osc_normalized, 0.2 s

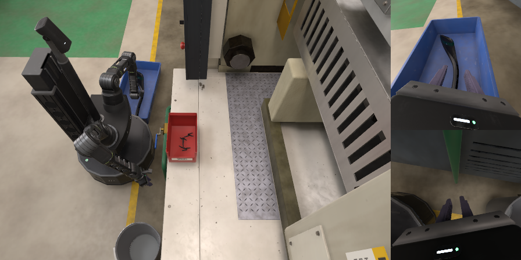R 336 -383 388, 25 6 -97, 38 -92 4, 24. L 112 600 175, -5 76 -64, 95 -16 -27, 50. Camera 627 -937 1937, 1 53 -85, 100 0 1

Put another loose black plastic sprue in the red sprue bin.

[0.000, 0.000, 0.000, 0.000, 0.000, 0.000, 0.56, 0.021, -0.036, 0.203, -0.197, -0.102, 0.024, 0.09]
